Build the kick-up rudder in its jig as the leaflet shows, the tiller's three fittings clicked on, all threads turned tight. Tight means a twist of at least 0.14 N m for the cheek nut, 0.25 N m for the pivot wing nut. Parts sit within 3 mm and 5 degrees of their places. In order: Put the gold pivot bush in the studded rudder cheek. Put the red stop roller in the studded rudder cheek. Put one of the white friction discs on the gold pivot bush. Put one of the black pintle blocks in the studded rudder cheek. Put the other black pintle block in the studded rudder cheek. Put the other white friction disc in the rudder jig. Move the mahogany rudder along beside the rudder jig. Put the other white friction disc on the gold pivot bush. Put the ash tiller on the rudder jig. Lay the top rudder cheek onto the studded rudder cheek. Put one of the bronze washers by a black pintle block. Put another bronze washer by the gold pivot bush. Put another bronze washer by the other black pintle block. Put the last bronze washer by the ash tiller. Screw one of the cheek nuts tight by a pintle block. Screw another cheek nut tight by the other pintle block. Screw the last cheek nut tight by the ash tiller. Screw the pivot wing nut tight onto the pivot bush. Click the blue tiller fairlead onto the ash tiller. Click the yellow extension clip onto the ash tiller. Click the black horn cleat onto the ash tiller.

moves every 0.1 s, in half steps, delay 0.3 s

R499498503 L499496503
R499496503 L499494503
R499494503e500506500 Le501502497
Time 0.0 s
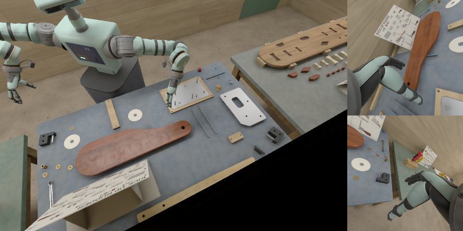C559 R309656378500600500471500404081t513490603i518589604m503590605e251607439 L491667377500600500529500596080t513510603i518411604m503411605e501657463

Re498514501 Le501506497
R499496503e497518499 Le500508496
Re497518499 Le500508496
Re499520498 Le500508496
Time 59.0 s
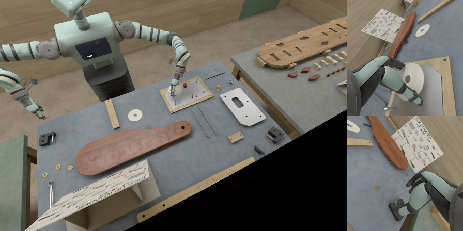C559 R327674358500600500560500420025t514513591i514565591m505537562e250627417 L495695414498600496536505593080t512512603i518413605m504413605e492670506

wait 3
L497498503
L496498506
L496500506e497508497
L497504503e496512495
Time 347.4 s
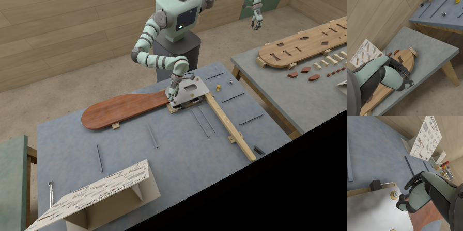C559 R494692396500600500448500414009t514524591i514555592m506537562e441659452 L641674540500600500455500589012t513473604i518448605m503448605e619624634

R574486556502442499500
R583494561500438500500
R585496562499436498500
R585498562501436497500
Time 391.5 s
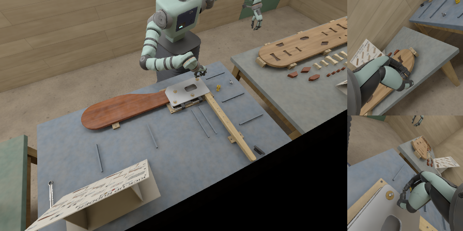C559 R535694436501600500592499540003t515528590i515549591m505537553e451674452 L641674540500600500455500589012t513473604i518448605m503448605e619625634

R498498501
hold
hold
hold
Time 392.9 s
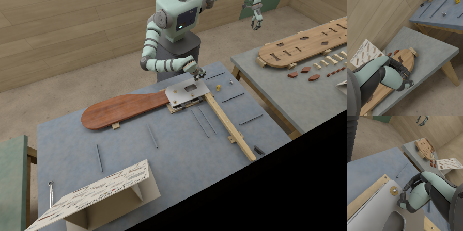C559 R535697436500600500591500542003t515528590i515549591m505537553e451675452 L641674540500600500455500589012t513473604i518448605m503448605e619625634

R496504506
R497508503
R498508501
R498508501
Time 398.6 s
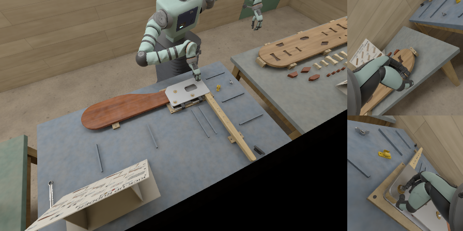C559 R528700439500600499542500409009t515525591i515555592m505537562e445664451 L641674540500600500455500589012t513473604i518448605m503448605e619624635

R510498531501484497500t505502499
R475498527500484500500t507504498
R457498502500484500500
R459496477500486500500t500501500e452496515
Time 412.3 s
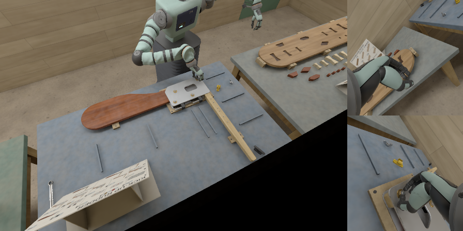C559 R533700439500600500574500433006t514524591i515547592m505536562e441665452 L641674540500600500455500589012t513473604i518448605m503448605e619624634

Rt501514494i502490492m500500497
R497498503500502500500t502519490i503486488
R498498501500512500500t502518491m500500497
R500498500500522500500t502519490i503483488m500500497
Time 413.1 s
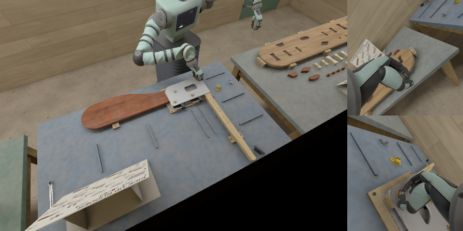C559 R533700439500600500562500422003t513526591i516546592m506537558e443664452 L641674540500600500454500589012t513473604i518448605m503448605e619624634

R496500500498540501500i504483487m500500498
R496500502498538501500
R496500502500538500500
R496500500500540500500t505518490m500501498
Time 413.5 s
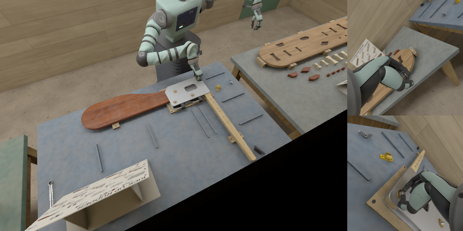C559 R532700439500600500537500407003t512526591i516546593m506537555e450665450 L641674540500600500454500589012t513473604i518448605m503448605e619625634

R496500500500540500500
R496500502500538500500
R496500500500530500500
R496500500500522500500
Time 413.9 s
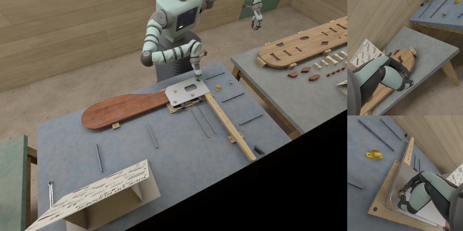C559 R532700439500600500505500400004t511526591i516547593m506537553e456662448 L641674540500600500455500589012t513473604i518448605m503448605e619625634

hold
hold
hold
R496500500500486500500t504510495i502490494
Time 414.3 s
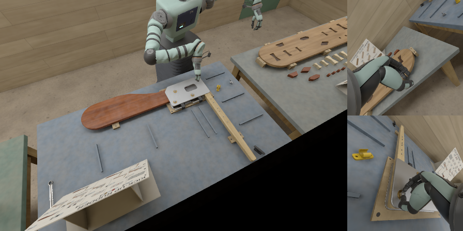C559 R532700439500600500492500400004t510526591i516547593m506538553e460659447 L641674540500600500455500589012t513473604i518448605m503448605e619625634

R496500500500474500500t500501500i500499500
R496498500500480500500t499499500i500501500
R496496502t499498500i500502500
R495486502500490500500t499497500i500503500
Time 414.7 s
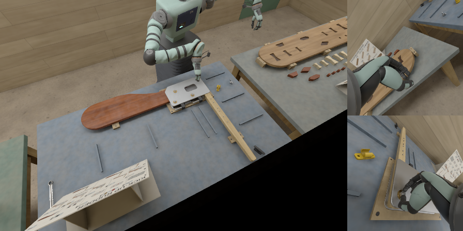C559 R532700439500600500502500400004t511526591i515546593m506538553e458661448 L641674540500600500455500589012t513473604i518448605m503448605e619625634

R493476503500484500500t500497500i500503500
R494466505500480500500t501497499i499507499m500499504
R495462504500476500500t503500500m500500505e484498503
R496474502500484500500t503502500m500500505
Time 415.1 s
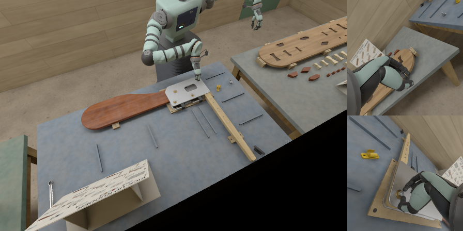C559 R531698439500600500511500401008t510523591i515549593m506538553e455660448 L641674540500600500455500589012t513473604i518448605m503448605e619625634

Rt503503500m500500505
Rm500500505
hold
Ri500499500m500500502
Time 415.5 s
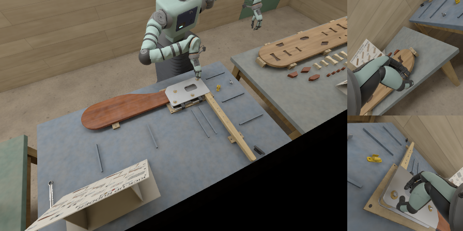C559 R531693440500600500522500403010t513523591i514555592m506537558e453659448 L641674540500600500455500589012t513473604i518448605m503448605e619625634

hold
hold
R496512502500502500500
R496526502500506500500
R497526503502506499500
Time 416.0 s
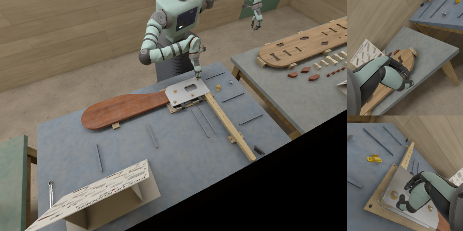C559 R531693440500600500522500402009t514524591i514555592m506537562e453659448 L641674540500600500455500589012t513473604i518448605m503448605e619625634

R497520503
R496512502500502500500
R498508501
R498504501
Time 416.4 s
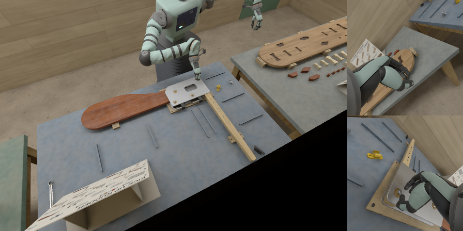C559 R531699440500600501519501402009t514524591i514554592m506537562e453662449 L641674540500600500455500589012t513473604i518448605m503448605e619625634

hold
R498498501
hold
hold
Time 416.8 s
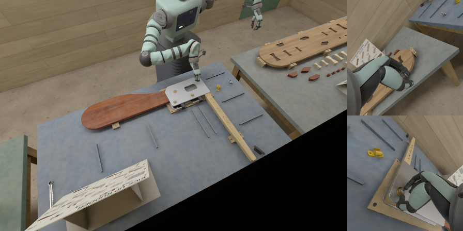C559 R531700440500600500518500402009t514524591i514554592m506537562e453663449 L641674540500600500455500589012t513473604i518448605m503448605e619625634

R500498500500470500500
R503498501500440500500
R502496499499432498500
R502496499499430498500
R503498497499430498500
R504498498499430498500
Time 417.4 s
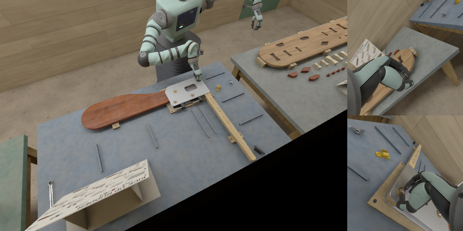C559 R532700440499600501545501411009t514524591i514554592m506537562e446666451 L641674540500600500455500589012t513473604i518448605m503448605e619625634

R504498498499432498500
R504498498501436497500e492512506
R501496497501460497500
hold
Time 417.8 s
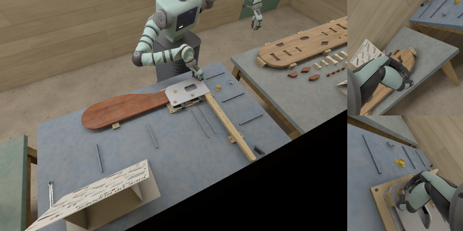C559 R533700440499600500584500446009t514524591i514554592m506537562e439666454 L641674540500600500455500589012t513473604i518448605m503448605e619625634

hold
R499498503500500500500
Rt500499500i500497500
Ri501495500
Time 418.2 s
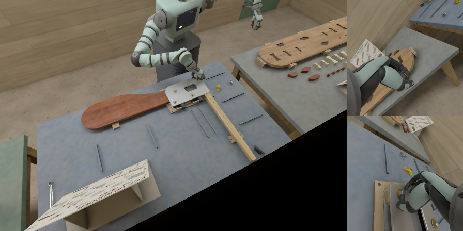C559 R533700439501600500595499468009t514524591i514554592m506537562e438668454 L641674540500600500455500589012t513473604i518448605m503448605e619625634

Ri501494500
Ri501494500
Ri500494500
Ri500494500
Rt500503499i500497498
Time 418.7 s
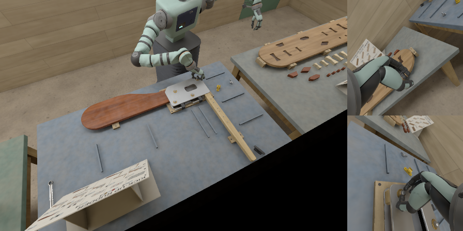C559 R533700439501600500595500468007t514523591i515550592m506537562e438668454 L641674540500600500455500589012t513473604i518448605m503448605e619625634

Rt501510496i502492494m500500498
Rt502516492i503487489m500500497
Rt502517491i504485488
Rt502518491i503483488m500500497
Rm500500497
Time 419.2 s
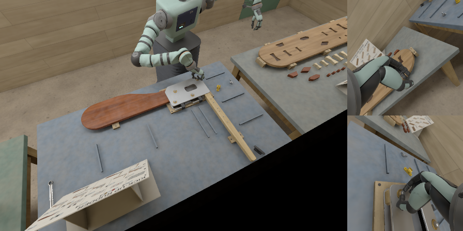C559 R533700439501600500595500468004t515525590i516546592m506537560e438668454 L641674540500600500455500589012t513473604i518448605m503448605e619625634

hold
Rt502518490m500500497
hold
hold
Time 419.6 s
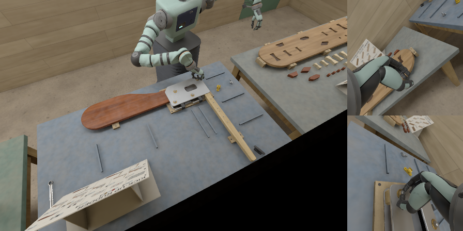C559 R533700439501600500595500468003t515526591i516546593m506537556e438668454 L641674540500600500455500589012t513473604i518448605m503448605e619625634

Rm500500498
hold
R498498501500502500500
R498498501500512500500
R498498501500522500500
R498498501500530500500
R497498499500534500500
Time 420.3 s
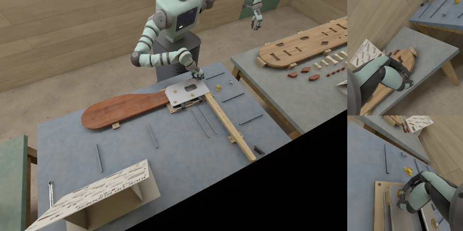C559 R533700439501600500594500466003t514526591i516546593m506537553e438667454 L641674540500600500455500589012t513473604i518448605m503448605e619625634

R497498499500534500500
R497498499500534500500
R497500497500536500500
R495500498500534500500
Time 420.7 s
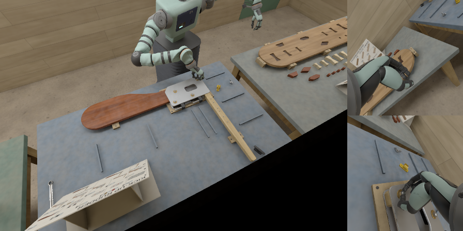C559 R533700439500600500584500446003t512526591i516547593m506537553e440667453 L641674540500600500455501589012t513473604i518448605m503448605e619625634

R495500498498528501500t508518489m500501499
R494500496498520501500
R494500496500512500500
hold
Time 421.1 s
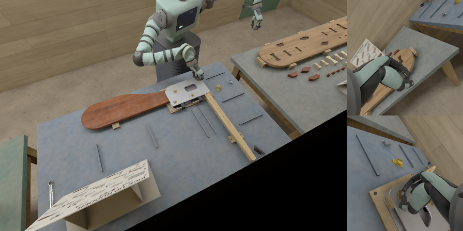C559 R533700440500600500568500427003t509526591i516547593m506537553e443666452 L641674541500600499454500589012t513473604i518448605m503448605e619625634

hold
hold
R502500504500484500500t505514492i502487491
R502500504500472500500t502505498i501495498
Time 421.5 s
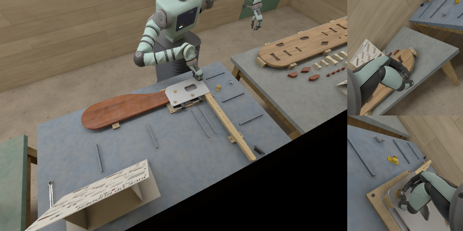C559 R532700439500600500562500422004t512526591i516546593m506538553e443666452 L641674540500600500455500589012t513473604i518448605m503448605e619625634

R502498504500480500500t500499500i500501500
R502496504500490500500t499498500
R498486505500488500500t499498500i499502500
R493476503500484500500t500497500i500503500
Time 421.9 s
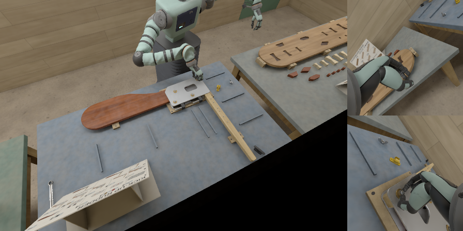C559 R532700438500600500571499429004t513526591i516546593m506538553e441666452 L641674540500600500455500589012t513473604i518448605m503448605e619625634

R492466501500480500500t500495500i499507500m500500502
R492462501502478499500t501498499i499507499m500499505
R496474500502484499500t502502499
Rm500500505
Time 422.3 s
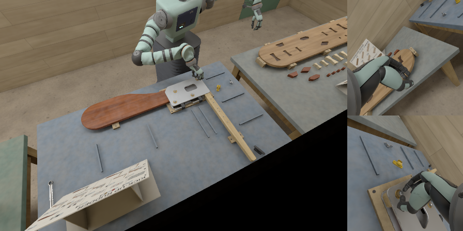C559 R532696439500600500579500439010t512522591i516550593m506538553e439663453 L641674540500600500455500589012t513473604i518448605m503448605e619625634

Rm500500505
hold
Rm500499503
R496496502
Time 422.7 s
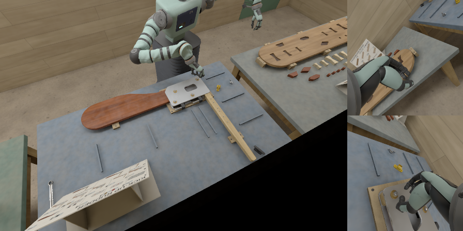C559 R531693439500600500583500445010t514523591i515555592m506537558e438661453 L641674540500600500455500589012t513473604i518448605m503448605e619625634

hold
hold
R500514500498482501500
R502528499498464501500
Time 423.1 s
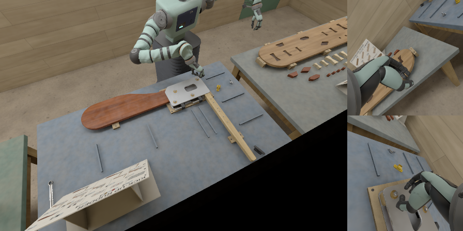C559 R531693439500600500583500445009t514524590i515555592m506536562e438661453 L641674540500600500455500589012t513473604i518448605m503448605e619625634

R502526499499468498500
R500518500499480498500
R498512501
R499508503500498500500
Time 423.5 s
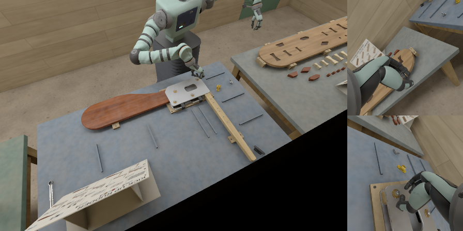C559 R532697439500600500591500459009t514524590i515555592m506536562e437665454 L641674540500600500455500589012t513473604i518448605m503448605e619625634

R499504503
hold
hold
R502498505501494502500t500502500i500497500
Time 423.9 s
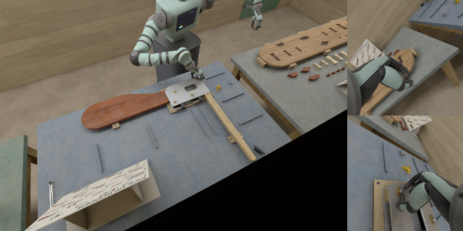C559 R532700439500600500594500465009t514524590i515555592m506536562e437666454 L641674540500600500455500589012t513473604i518448605m503448605e619625634

R507500510501488502500t501504500i501495500
R505498506500492500500i501495500
Ri501495500
Rt500498500i500495500
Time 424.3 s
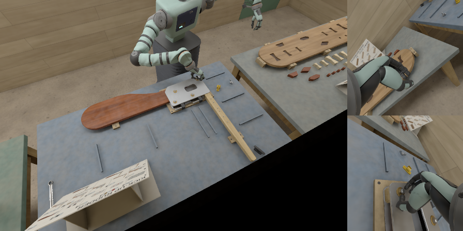C559 R533700440499600500595501469007t514525590i515553592m506536562e438667454 L641674540500600500455500589012t513473604i518448605m503448605e619625634

R499498503i500495500
Rt500502498i500497498
Rt501510496i502492495m500500498
Rt502516492i503487490m500500497
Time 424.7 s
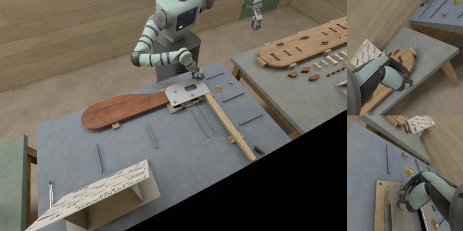C559 R533700440500600500595500470005t514525591i515548592m506536562e438667454 L641674540500600500455500589012t513473604i518448605m503448605e619625634

Rt502517492i503486490
R498498501500510500500t502518491i503484489m500500497e504508500
R498498501500522500500m500500497e504506500
R498498501500530500500
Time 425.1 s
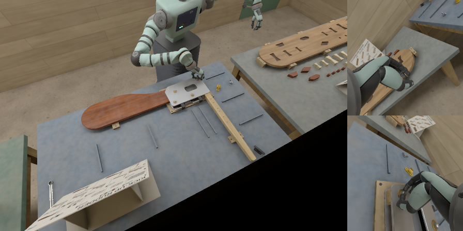C559 R533700440500600500595500470003t515526590i516547592m506536559e438667454 L641674540500600500455500589012t513473604i518448605m503448605e619625634

R497498499500534500500m500500497
R496498500500536500500
R495498498499536498500
R495498498499534498500m500501498
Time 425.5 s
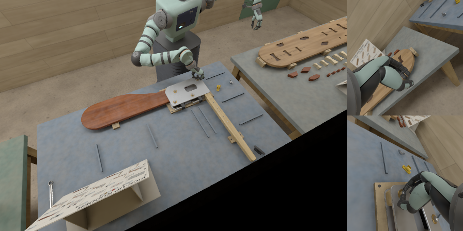C559 R533700440499600500587501451003t512526591i516547592m506536556e439667454 L641674540500600500455500589012t513473604i518448605m503448605e619624634

R495498498500534500500
R494498496500528500500t507518489
R494498496500520500500
R494498496500512500500
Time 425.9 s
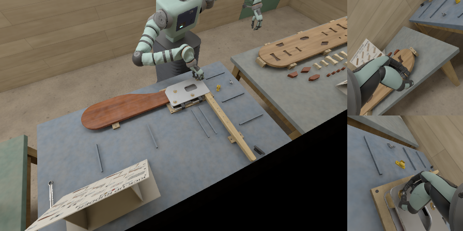C559 R533700440500600500571500430003t509527591i516548592m506537554e442666452 L641674541500600499454500589012t513473604i518448605m503448605e619625634

hold
Rt510518489m500501499
hold
Rt508514493i502487492
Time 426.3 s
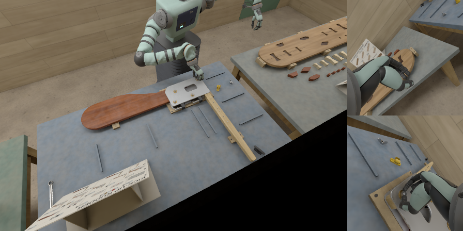C559 R533700440500600500564500423003t509526591i516548592m506537553e443666452 L641674540500600499455500589012t513473604i518448605m503448605e619625634

Rt502505498i501495498m500499500
Rt498500500i500501500m500499501
Rt498499500
Rt498498500i500502500
Rt499497500i500503500
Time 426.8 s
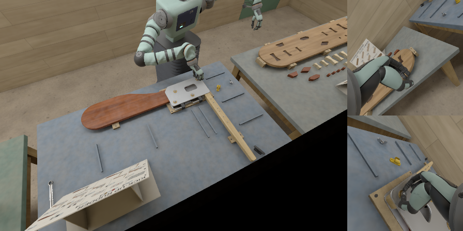C559 R533700440500600500564500423004t511526591i516548593m506538553e443666452 L641674540500600499455501589012t513473604i518448605m503448605e619625634

Rt500495499i499507499m500500501
Rt502498500m500499505
Rt504501500i498504499m500499506
Rt504502500m500499506
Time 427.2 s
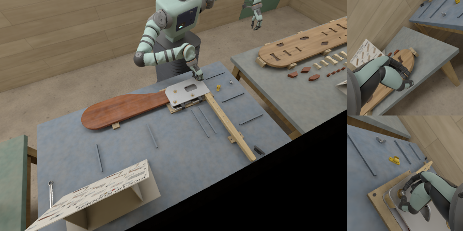C559 R533700439500600500564500423007t509524591i516550592m506537554e443666452 L641674540500600500455500589012t513473604i518448605m503448605e619625634

Rt503502500i499499500m499500504
Rt502501500m499500503
hold
hold
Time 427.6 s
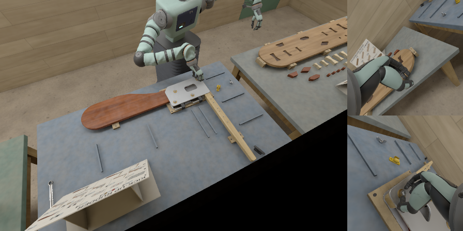C559 R533700439500600500564500423010t513523591i514555591m506536560e443666452 L641674540500600500455500589012t513473604i518448605m503448605e619624634

R496486502500486500500t501501500
R496472502500470500500
R494464501500462500500
R491464500500460500500
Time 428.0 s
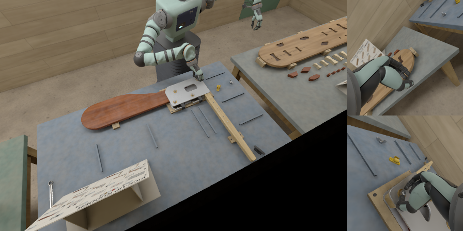C559 R533699439500600500567500426009t514524591i514555592m505536562e442666452 L641674540500600500455500589012t513473604i518448605m503448605e619625634

R492476501500474500500
R496490500500490500500
hold
hold
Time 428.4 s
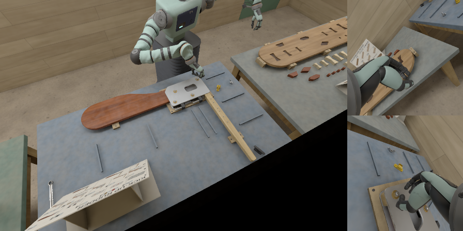C559 R531693439500600500584500446008t515524591i514555592m505536562e438662453 L641674540500600500455500589012t513473604i518448605m503448605e619624634

hold
R497476503
R497460503
R498472501
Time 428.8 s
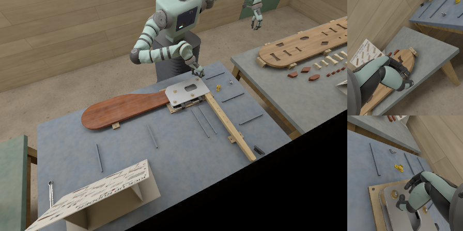C559 R531693439500600500585500447008t515524591i514555592m505536562e438662453 L641674540500600500455500589012t513473604i518448605m503448605e619625634

hold
hold
hold
B500498500
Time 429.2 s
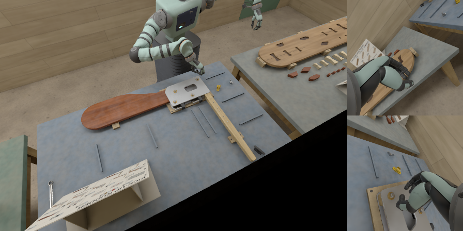C559 R531688439500600500585500447008t515524591i514555592m505536562e438659452 L641674540500600500455500589012t513473604i518448605m503448605e619624634

B502491500
B504482501
R493500494 B506473501
B507464501
B509456501
